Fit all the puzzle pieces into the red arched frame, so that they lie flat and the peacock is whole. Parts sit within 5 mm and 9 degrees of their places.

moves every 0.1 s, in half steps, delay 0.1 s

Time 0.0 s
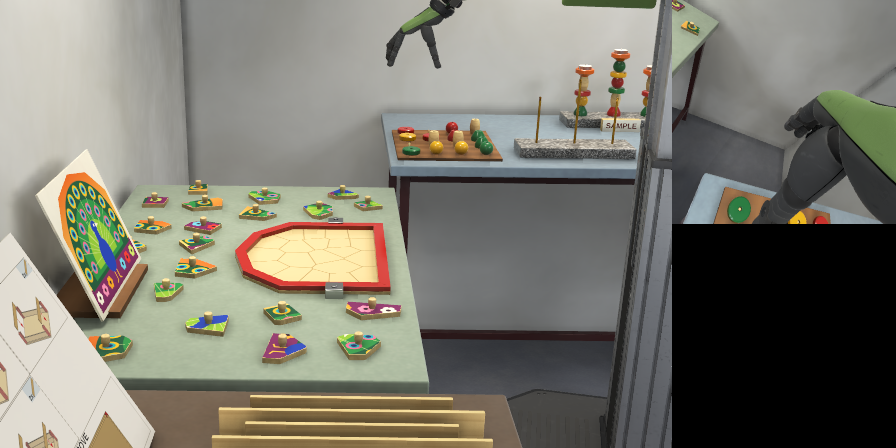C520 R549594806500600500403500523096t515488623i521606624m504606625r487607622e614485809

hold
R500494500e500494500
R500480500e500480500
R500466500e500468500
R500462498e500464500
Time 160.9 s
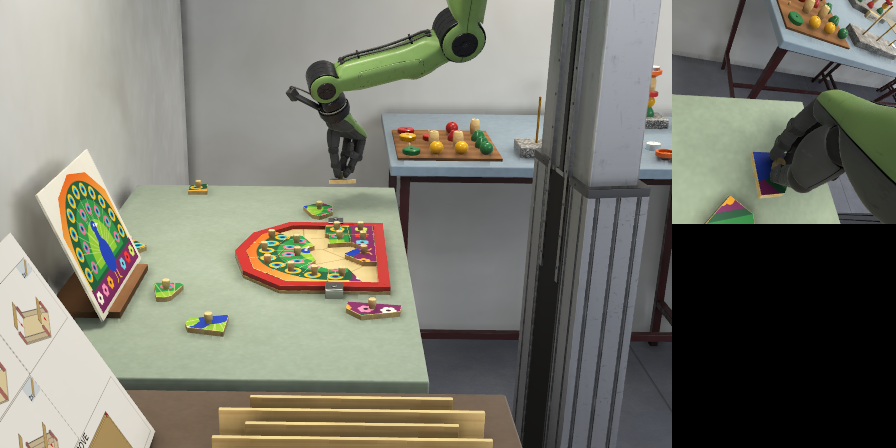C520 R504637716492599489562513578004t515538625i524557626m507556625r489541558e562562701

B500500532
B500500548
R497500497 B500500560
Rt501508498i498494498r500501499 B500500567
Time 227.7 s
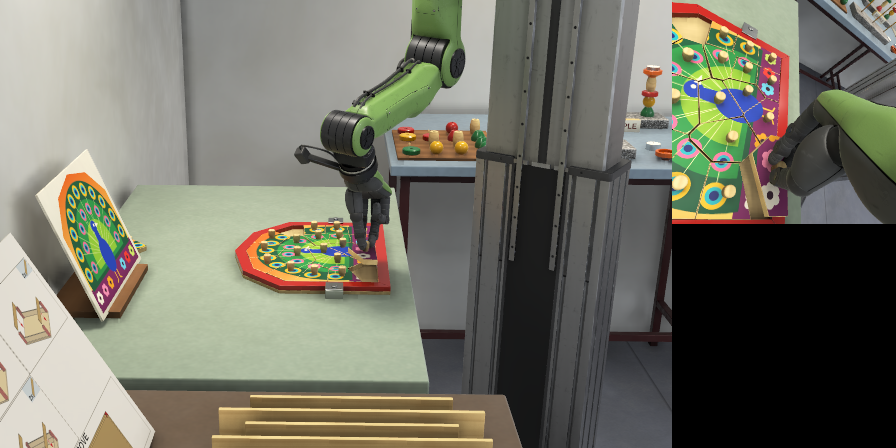C520 R515639613504599485540512591004t515535624i524552626m507556625r489542558e545567652

R502524496504500495500
R501518498503500497500
hold
hold
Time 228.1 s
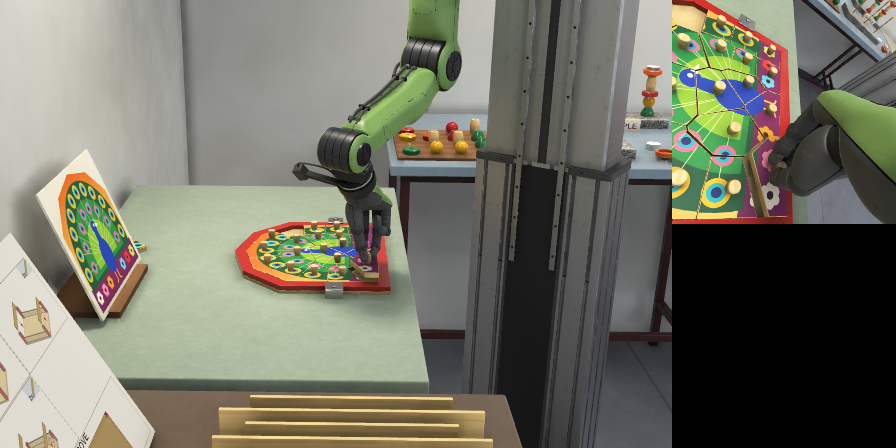C520 R515644612507599489541508591004t515535624i524552626m507556625r489542558e543567647

hold
hold
R498504499
R498508499
R498508499
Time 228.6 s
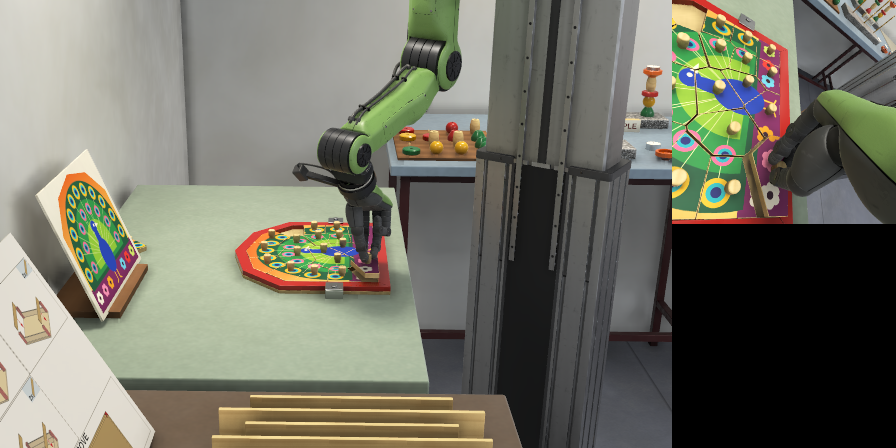C520 R515644612507599488541508591004t515535624i524552626m507556625r489542558e543567647

R498508499
R500508500
R500510500
R500510500
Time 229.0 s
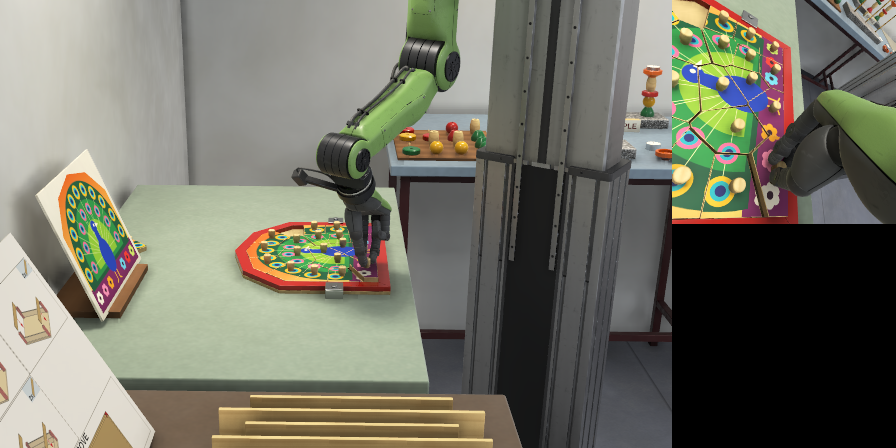C520 R515646612507599488541508591004t515535624i524552626m507556625r489542558e543567646

R501508498
hold
Rt502507498i499497499r500501499
hold
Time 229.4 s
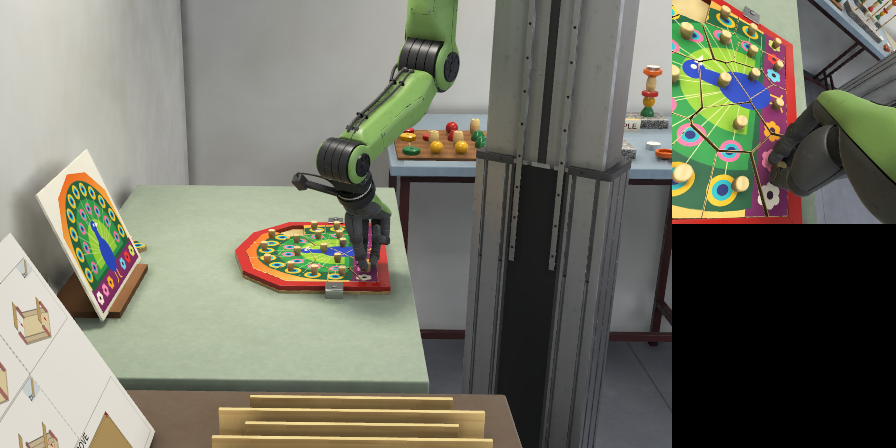C520 R515648612507599488541508591004t515535624i524552626m507556625r489542558e542567645

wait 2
R500502500t501506499i500498499m499497499
Rt500502500i500499500m500499500
Rt500499500i500501500m500501500
R500498500t500498500i500502500m501502500
R500492500t500496500i500506501m500504500
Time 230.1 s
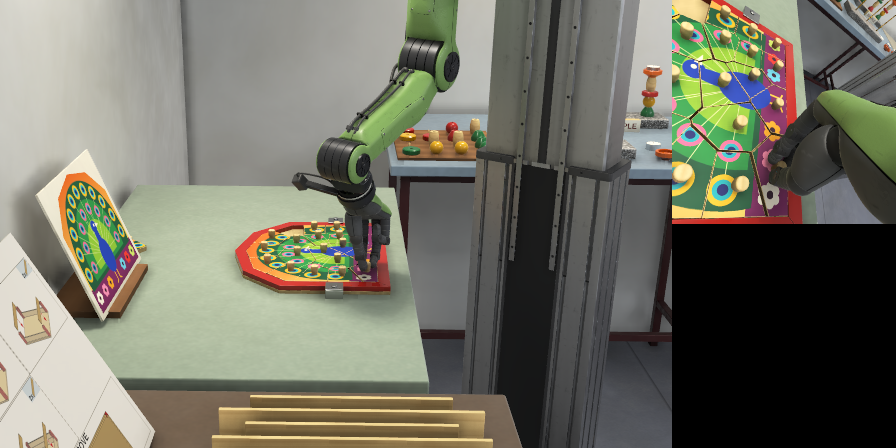C520 R515648612507599488541508591005t515534625i525553627m506557625r489543557e542567645

R500482500t500496500i501508501m500505500
R497472501t500489500i500520499m500512500r500498504
R489466504499496502500t500489500i500519500m500512500r500499505
R469472510497490503500t500493500i499514498r500499505
